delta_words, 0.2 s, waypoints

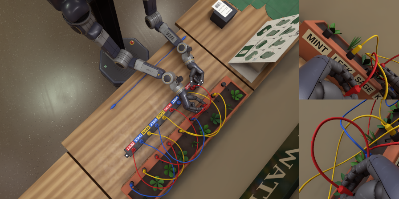R 300 946 161, 97 10 -20, -21 2 -98, 9, tips 15 34 124, 23 58 126, 6 58 126, -10 43 56, -22 42 51. L 278 1002 291, -26 10 -96, -96 3 26, 9, tips 15 -34 124, 23 -59 125, 6 -58 125, -10 -43 56, -22 -42 51. Base. Camera 1932, 2 98 20, 100 -2 0

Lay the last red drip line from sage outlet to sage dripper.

R right 1 down 2 tipaway 0 close 9t503519494i498488495m499492496r500500500l500500500 L down 2 near 1 tipaway 0 close 9t501481493i499509497m499508496r500501500l501500500 B500500500
